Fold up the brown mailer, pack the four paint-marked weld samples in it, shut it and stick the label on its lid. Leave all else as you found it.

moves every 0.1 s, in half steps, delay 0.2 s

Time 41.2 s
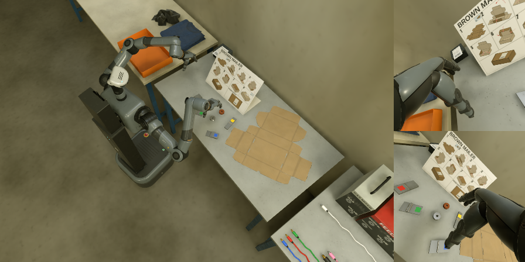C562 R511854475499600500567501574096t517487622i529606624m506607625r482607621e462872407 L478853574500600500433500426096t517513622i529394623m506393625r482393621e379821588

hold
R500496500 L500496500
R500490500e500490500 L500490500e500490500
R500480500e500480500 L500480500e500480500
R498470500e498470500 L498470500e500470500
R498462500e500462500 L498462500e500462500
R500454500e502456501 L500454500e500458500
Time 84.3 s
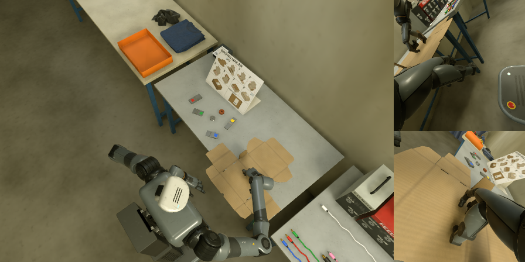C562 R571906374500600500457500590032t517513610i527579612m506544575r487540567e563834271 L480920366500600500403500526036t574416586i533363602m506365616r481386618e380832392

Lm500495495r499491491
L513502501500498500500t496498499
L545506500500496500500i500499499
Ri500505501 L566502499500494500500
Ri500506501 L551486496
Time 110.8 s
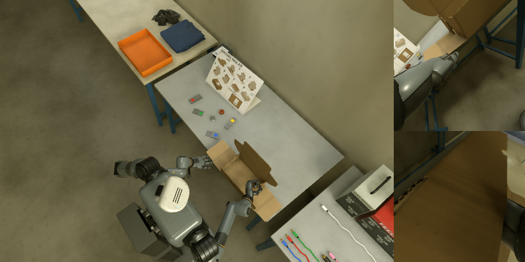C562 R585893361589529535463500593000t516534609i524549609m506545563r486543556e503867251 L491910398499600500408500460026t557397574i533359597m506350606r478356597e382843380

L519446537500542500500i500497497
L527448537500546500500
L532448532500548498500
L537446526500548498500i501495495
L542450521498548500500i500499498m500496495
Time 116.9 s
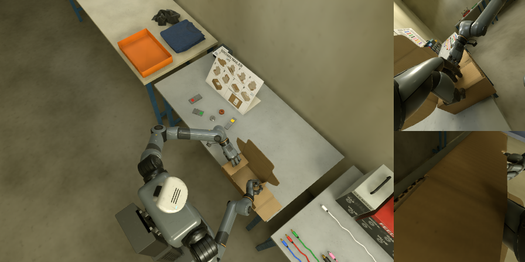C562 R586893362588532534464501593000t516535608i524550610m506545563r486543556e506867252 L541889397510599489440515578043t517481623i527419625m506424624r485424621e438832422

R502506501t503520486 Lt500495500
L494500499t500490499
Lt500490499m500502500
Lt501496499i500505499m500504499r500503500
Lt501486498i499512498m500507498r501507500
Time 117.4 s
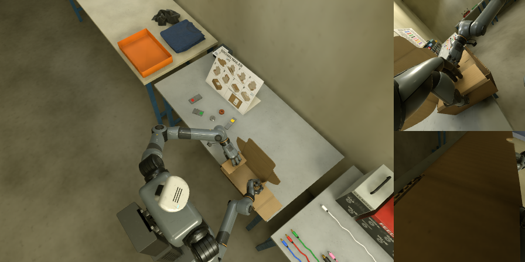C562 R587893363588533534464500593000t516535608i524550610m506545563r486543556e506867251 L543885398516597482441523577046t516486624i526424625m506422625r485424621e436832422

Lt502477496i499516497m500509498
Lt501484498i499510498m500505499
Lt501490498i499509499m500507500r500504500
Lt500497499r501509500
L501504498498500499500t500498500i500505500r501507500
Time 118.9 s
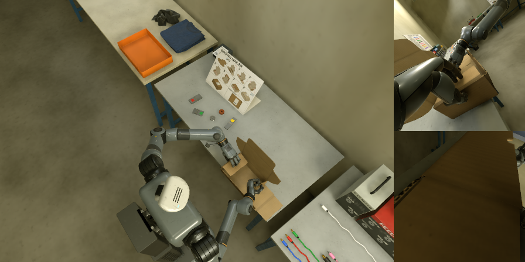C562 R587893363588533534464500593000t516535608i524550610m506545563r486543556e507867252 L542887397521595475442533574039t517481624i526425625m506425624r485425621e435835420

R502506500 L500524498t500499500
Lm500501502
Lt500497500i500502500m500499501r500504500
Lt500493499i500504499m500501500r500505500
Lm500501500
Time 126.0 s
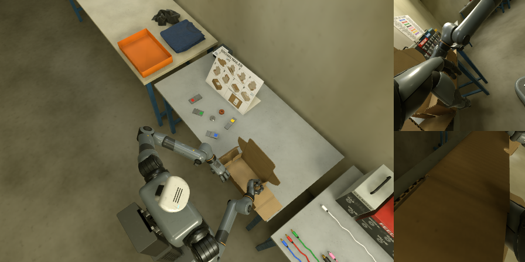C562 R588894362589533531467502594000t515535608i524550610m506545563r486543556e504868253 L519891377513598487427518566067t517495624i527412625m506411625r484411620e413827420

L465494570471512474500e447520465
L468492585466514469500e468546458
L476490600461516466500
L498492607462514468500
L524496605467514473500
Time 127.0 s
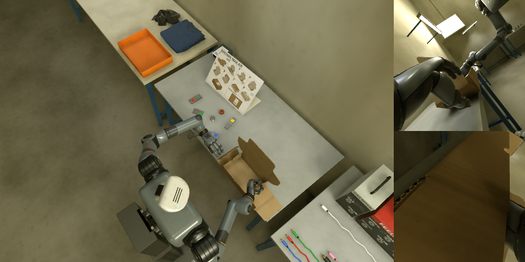C562 R587894362589532531467502594000t515535608i524550610m506545563r486543556e505868253 L522887416544568441460574555067t517495624i527412625m506411625r484411620e427843413

L552504486
L541504472
L537502463
L532500460
L530496460
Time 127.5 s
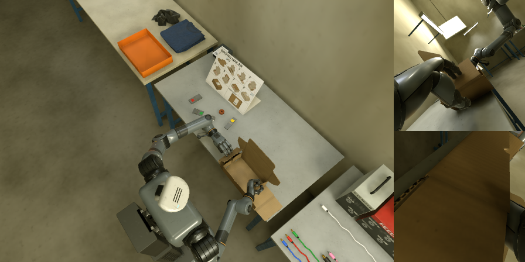C562 R587894362589532531467502594000t515535608i524550610m506545563r486543556e505868253 L535887412544567440461574554067t517495624i527411625m506411625r484411620e437844412

L526492463
L525490467e500500500
Rt505519488i499483487 L524488470502500501500
L521486475503500503500
L519488475505500505500
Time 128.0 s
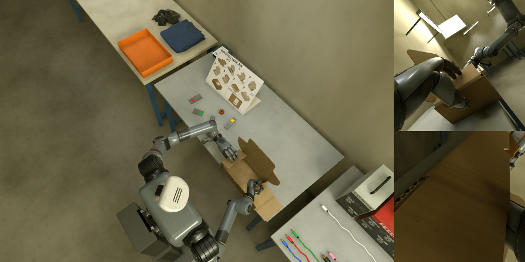C562 R587894362589532531467502594000t515535608i524550610m506545563r486543556e505868253 L542885402544568441460574555067t517495624i527411625m506411625r484411620e438846412

L517490477505500503500t500499500
L511494487502500501500
hold
L502500500t500497500
Lt500496500
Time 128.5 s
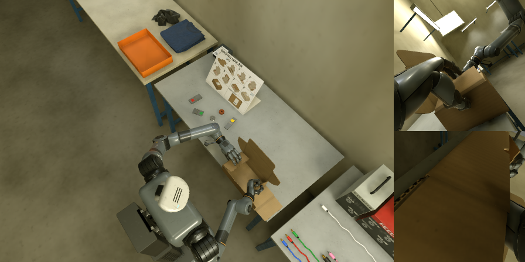C562 R587894362589532531467502594000t515535608i524550610m506545563r486543556e505868253 L544883398542571443458571557070t517498624i527411625m506411625r484411620e438845412

L502502500500500502500t500499500i500504500m500503500r500504501
L502504501507500504500i499509500m500509500r501510500
L502504501512500509500i499512500m500512500r501512500
L502506501515498511500t500499500i499507500m500508500r501507500
L502508500515498511500t500492500i500499500m500498499r500501500
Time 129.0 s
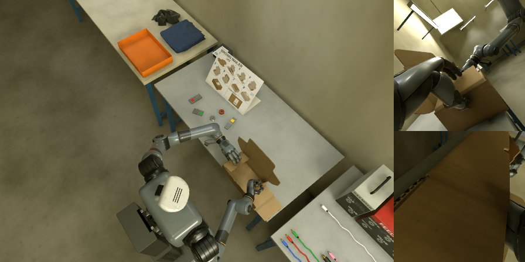C562 R587894362589532531467502594000t515535608i524550610m506545563r486543556e505868253 L544883398539575447456566560061t517497623i527420625m506419625r484420621e437844413

L502508500515500511500i500497500
L502506501515500511500t500489500i500501500m500500499r500502500
L502506501515500511500m500502500r500503500
L502506500515500511500i500505500m500503501r500504500
L502508500515500511500t501494500i500505500m500503501r500504500e504478516
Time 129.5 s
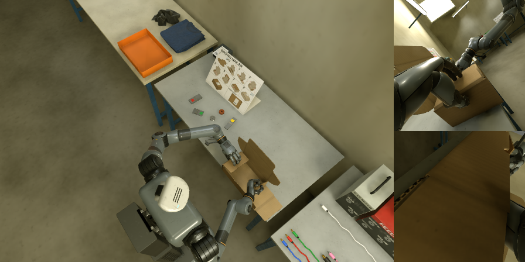C562 R587894362589532531467502594000t515535608i524550610m506545563r486543556e505868253 L544885398532585458449553568051t516488624i526421625m506420624r485423621e436840416

L502510500517500512500t501494500i500505500m500504500r500504500
L505518497525500519500t501494499i500505499m500504499r500504500
L507524494530500522500t500495499i500505499m500505499r500504500
L507516494520500516500t500495500m500504500r500503500
Lt500496500i500504500m500503500r500501500
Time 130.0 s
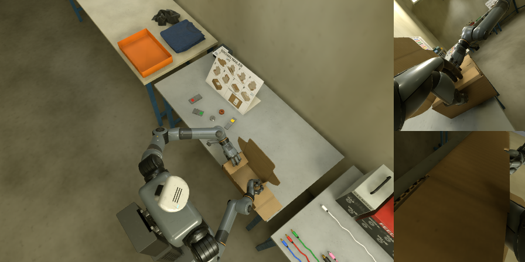C562 R587894362589532531467502594000t515535608i524550610m506545563r486543556e505867253 L544889398518595476443530577040t517482623i526426624m506424624r485429621e439834420

Lt500496500m500502500r500501500
Lt500495500i500504500m500503500
Lm500503500
Lt500495500i500504500m500503500
Lt500494499i500504499m500504499r500501500
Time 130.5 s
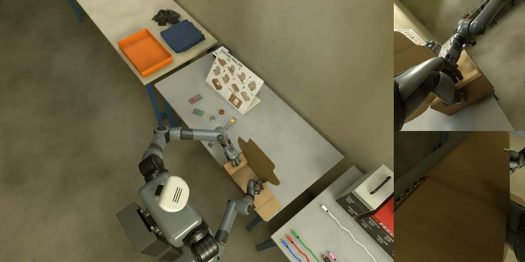C562 R587894362589532531467502594000t515535608i524550610m506545563r486543556e505868253 L544889398516597479442526578035t517480624i526429625m506427624r485430621e439833421

Li500504499
L502504501
L504514499508500506500t500497500i500502500m500502500
L505528495518500514500t500498500i500501500m500501500
R502510500504500493500 L505526495517500512500t500499500
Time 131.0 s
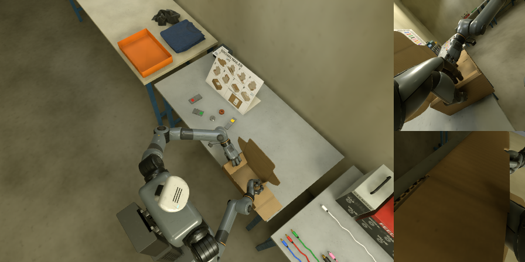C562 R587894362589532531467502594000t515535608i524550610m506545563r486543556e505867253 L544890398514597481442523578031t516478623i525432624m506430624r485431621e440833421

Lt500499500
Lt500499500
Lt501500500i500499500
hold
L504514499507500504500
L504530499515500513500m500499501
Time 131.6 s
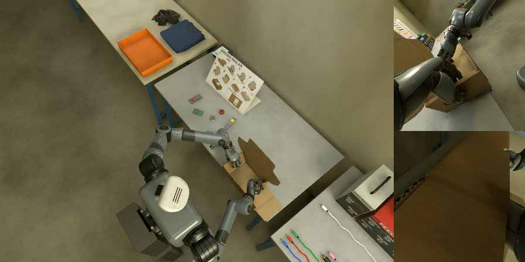C562 R587894362589532531467502594000t515535608i524550610m506545563r486543556e505868253 L544893398509599489441514579033t516480624i526431624m506430624r485431621e442832421

L502534501515500513500t500499500
L500528502512500509500
L499518504
hold
Lt500499500i500497501m500499500r500497500
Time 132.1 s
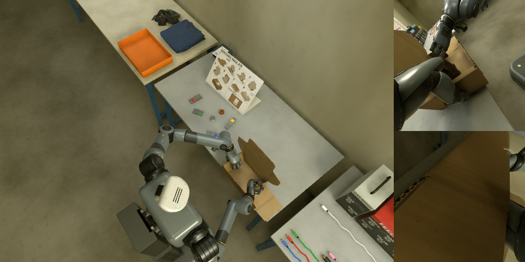C562 R587894362589532531467502594000t515535608i524550610m506545563r486543556e504868253 L544899398500600500441501580034t517480624i526430624m506429625r485431621e446832421

L502502501t500501500i500495501m500497500r499493500
Li501494500m500496499r499493500
Li500497500r500496500
Li500500499r500499500
Li500501500r500501500
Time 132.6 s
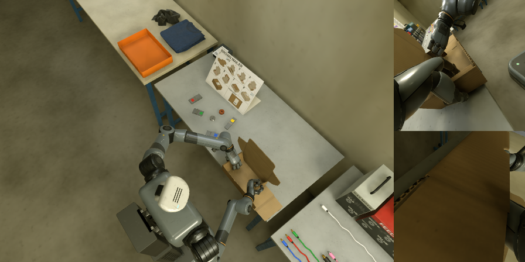C562 R587894362589532531467502594000t515535608i524550610m506545563r486543556e505868253 L544900398500600500440500580039t517480624i526425625m506425624r485424621e446832420

Rt505519489i499483486 Lt501494500i499507500m500507500r501508500
Li499512498m500506502r501513497
Li499513497r501513497
Lt501495500i499513497m500503501r501512496
Lt501493500i499513496r501512495
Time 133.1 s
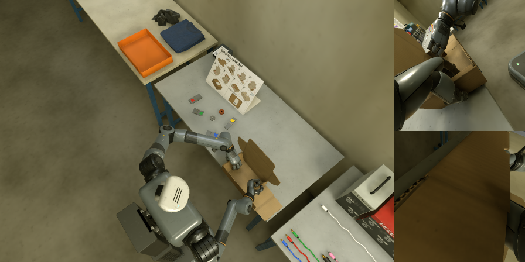C562 R587894362589532531467502594000t515535608i524550610m506545563r486543556e505868253 L544900398500600500440500580030t517477624i525432624m506429625r486433620e446832420

Lt501491499i499512495r501512495
Lt502490499i499512495r501511494
Lt502489498i499512494r501510496
Lt502490497i499511494r501508497
hold
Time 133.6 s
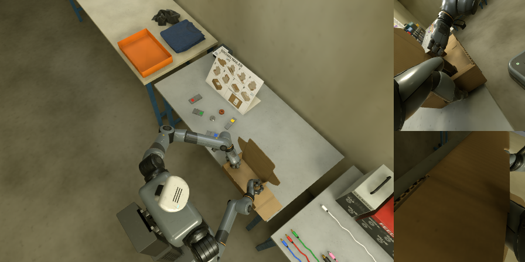C562 R587894362589532531466502594000t515535608i524550610m506545563r486543556e505867253 L544900399500600500440500580018t518475624i524449618m506431626r487449613e446832421

Lt500501500i499511493r500505499
L502500500500500500500t500501500i499511493r501507499
Li499510493
Lt500497500i499510492m500502499r501507498
Lt500494500i499510492m500511497
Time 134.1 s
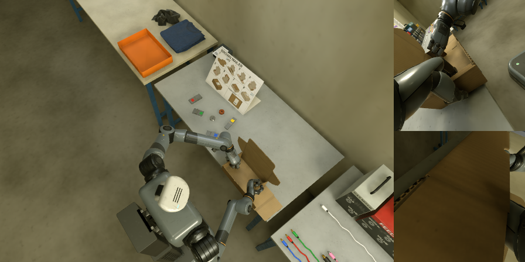C562 R587894362589532531466502594000t515535608i524550610m506545563r486543556e505868253 L544900398500600500441500581018t518478624i523456615m506431626r487456613e446832420

Lt501492500i499510492m500513495r500504496
Lt501490500i499510492m500512495r500501497
Lt501488499m500512493r500498499
Lt502487499m500511493r500497499
Lt502487498m500511493r500497499
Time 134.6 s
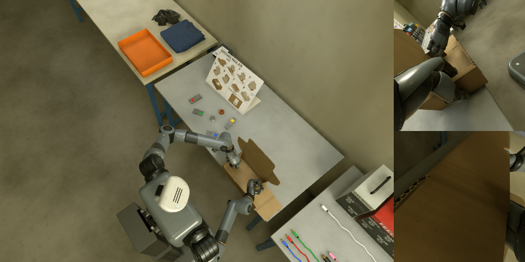C562 R587894362589532531466502594000t515535608i524550610m506545563r486543556e505868253 L545900398500600500441500581010t518479625i523458613m506445620r488457612e446832420

Lm500509493
hold
Lt500497498i500507494m500506493r500502501
Lt500497497i499510492m500509491
Lm500509491
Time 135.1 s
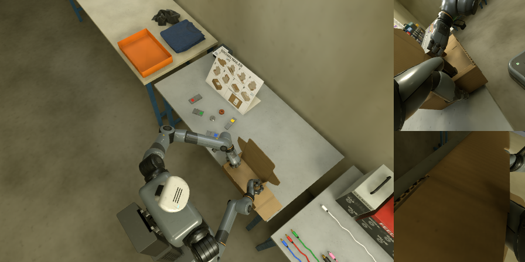C562 R587894362589532531466502594000t515535608i524550610m506545563r486543556e505868253 L544900398500600500441500580005t518478625i523458613m506456613r487454612e446832420

Lt501493497i499510492m500509491
Lt502489499i499510492m500509491
L499504506t502484500i499509492m500509491
L499510506
L499514506
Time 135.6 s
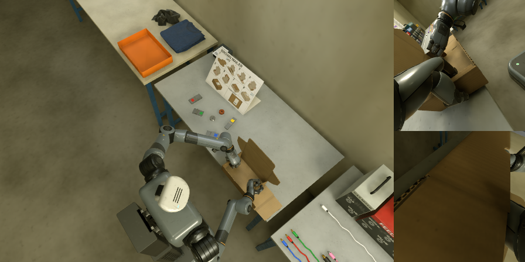C562 R587894363589532531467501594000t515535608i524550610m506545563r486543556e504868254 L544900397500600500441500581005t518481624i523461611m506459610r487455612e446833420

L499518506t501492499i500504496m500503495
L498518509t501489498i500504495m500504494
L498516509t502485497i500505494m500505493
Lt502481496i500507493m500507491
Lt503477496i499509492
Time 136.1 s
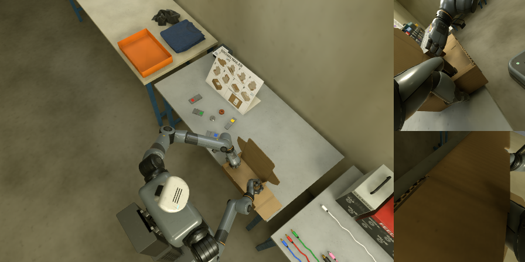C562 R587894362589532531467501594000t515535608i524550610m506545563r486543556e504868254 L545901397501600501441500581005t518482625i523461608m506459606r487455612e447833420

Lt502482497i500505498m500503500r500495504
Lt501489498i501490507m500491508r499489506
Lt500493498r499488506
Lt499499499i501489507m500490508r499489504
Lt498507500i501489506m500489507r499490503
Lt497514500i501488505m500489506r499490502
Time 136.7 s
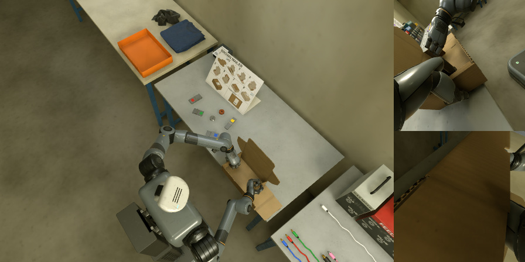C562 R587894363589532531467502594000t515535608i524550610m506545563r486543556e504868253 L544902399500600501440500580009t518478623i524452614m506451613r487444618e447833420

Lt498514500i501488505m500488506r499492501
Lt499505501i501488504m500488505
Lt501497500i501487503m500487504
Ri499482485 Lt501494501i501487503m500487504
Li501490502m500489503
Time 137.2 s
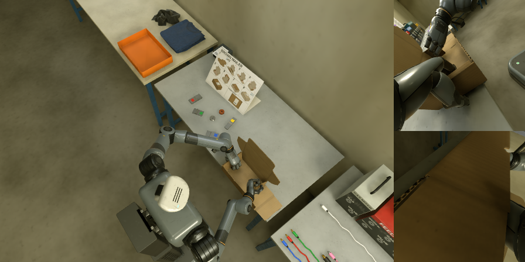C562 R587894363589532531467502594000t515535608i524550610m506545563r486543556e504868254 L544903398500600500440500580041t516491624i525434622m506433623r486432621e447834420

Lt500498500i500496501m500494502
Li500504501m500500501
Li499506500m500503499r500502500
L502488500r500503500
L500464502m500502499r500504500
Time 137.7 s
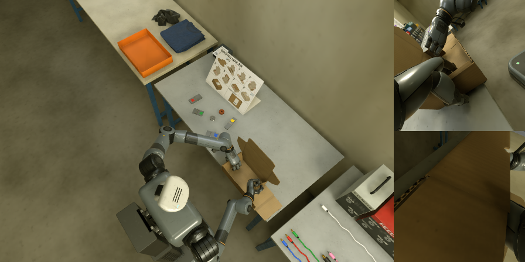C562 R587894363589532531467502594000t515535608i524550610m506545563r486543556e504868254 L544902398501600500441501580043t516486624i526425625m506426625r485431621e446833420

L502446500
L504444499i500501500r500503499
L504460499r500501499
Lr500499498
Lr500497499
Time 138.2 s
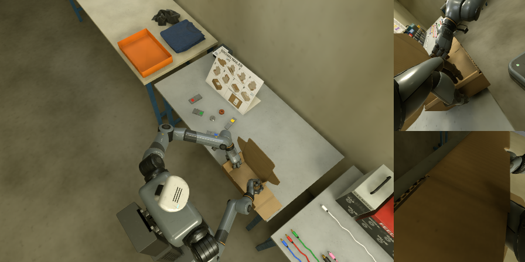C562 R587894363589532531467501594000t515535608i524550610m506545563r486543556e504868254 L544891398501600500441500580040t516486624i526429625m506429624r486434621e445829422

Lt501497500r500497500
Lt501495500i500495500m500496501r499492501
R503512497 L499496502490500494500m500494501r499493501e488498503
R503512497503500493500 L495490505478500485500t500496499
R503514495 L496486507470498478500t500496499m500497500
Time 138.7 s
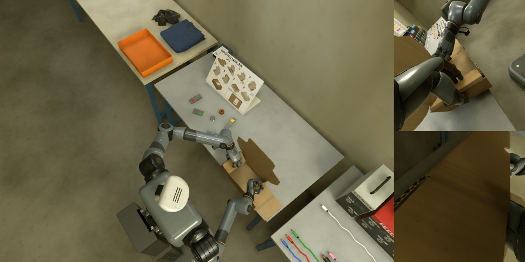C562 R587894363589532531467501594000t515535608i524550610m506545563r486543556e504868254 L544890398501600499441501580041t517485624i526427625m506427624r485428620e444829423

R503514495503500495500 L496486509466498477500r500499500
L496486509465500473500m500501500
L496488509463500472500
L496490509463500474500t500497500
L496494507466500477500m500501500
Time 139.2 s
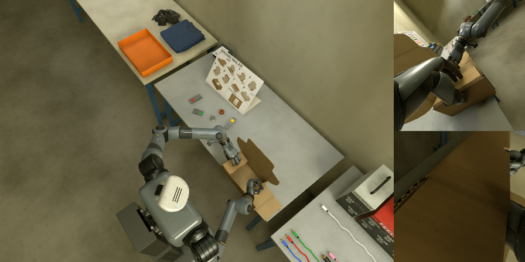C562 R587894362589533531467501594000t515535608i524550610m506545563r486543556e504868253 L543886399523593471444537574042t517482623i526425625m506423625r485424621e435836419

L499498504478500485500
L502500501
hold
hold
hold
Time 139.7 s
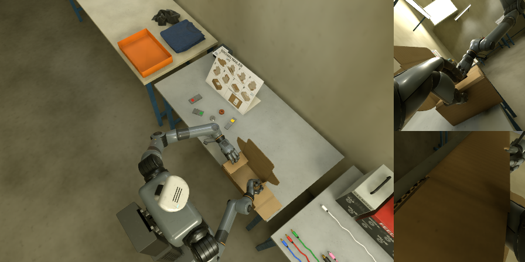C562 R587894362589533531467501594000t515535608i524550610m506545563r486543556e504868253 L543884400536581453452559565041t517482624i526425625m506424625r485424621e435841415

Lt501498500
Lt500501500m500509500r501508500
Lt500502500m500511498r501511498
Lm500513496r501513497
Lt500501500m500512495r501512496
Lm500512494r501512495
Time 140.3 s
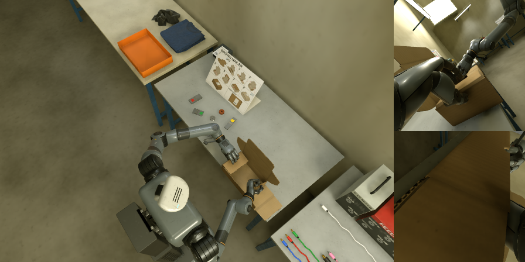C562 R587894362589533531467501594000t515535608i524550610m506545563r486543556e504868253 L543884400535581453451559565037t517484624i526425625m506435623r486435619e435841416

Lt500498500m500511494r501511495
Lt500496500m500511493r501511494
Lt501495500m500510493r501511493
Lt501494500m500510492r501510493
Lm500509492r501509492
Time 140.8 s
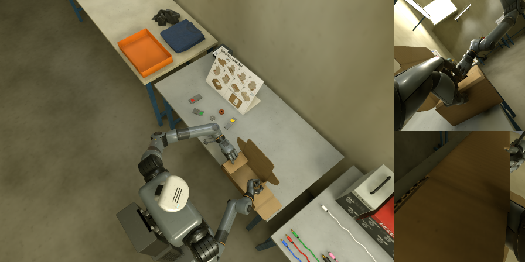C562 R587894362589533531467501594000t515535608i524550610m506545563r486543556e504868253 L543884400535581453451558565027t517482624i526425625m506453613r487453610e435841416

Lt500497500m500509491r501509492
Lt500501500m500508491r501508492
Lt499505501m500507491r501508491
Lt498511499m500503493r500505492
Lt498516499m500506490r500506491
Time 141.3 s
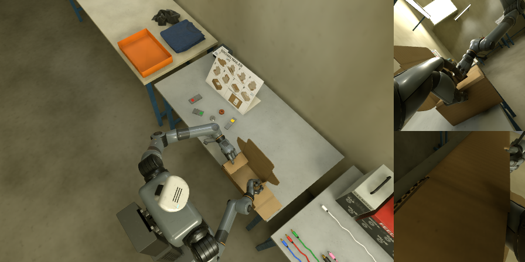C562 R587894362589533531467501594000t515535608i524550610m506545563r486543556e504868253 L543884400535581453451559565020t517482624i526425625m506466599r488467598e435841416

Lm500505490r500506490
Lt499505499m500504491r500505490
Lt501496499m500501494r500504491
Lm500500495r500502493
Lm500499496r500500495
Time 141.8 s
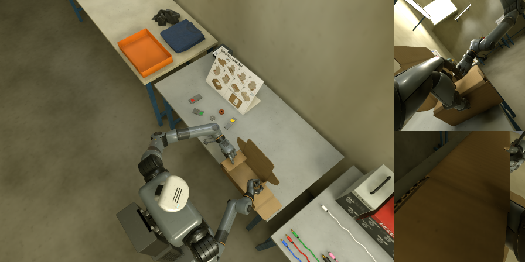C562 R587894362589533531467501594000t515535608i524550610m506545563r486543556e504868253 L543884400535581453451558565031t515496623i526425625m506472585r489475583e435841416

Lm500499496r500499496
Lm500499497r500499496
Lm500498497r500499496
Lm500498497r500499496
Lm500498497r500498497
Lm500498496r500498497
L503502497505500505500m500498496r500498497
